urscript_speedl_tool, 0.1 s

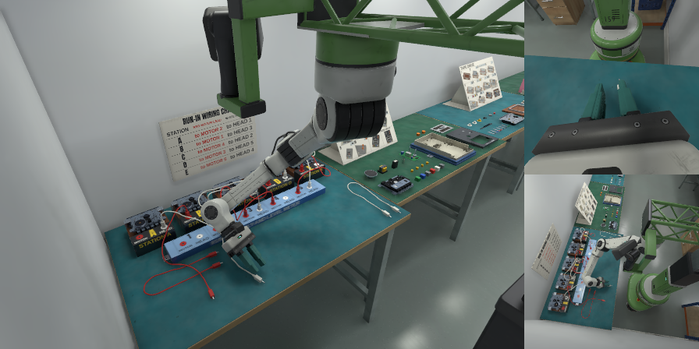R -56 769 674, 59 63 -49, -64 0 -77, 26. Base. Camera 812, -3 53 85, 100 5 0

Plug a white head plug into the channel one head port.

speedl(in_tool([-0.028, 0.041, 0.050, 0.00, 0.00, 0.00]), a=5)
rq_move(184)
set_base([0.000, 0.000, 0.00])
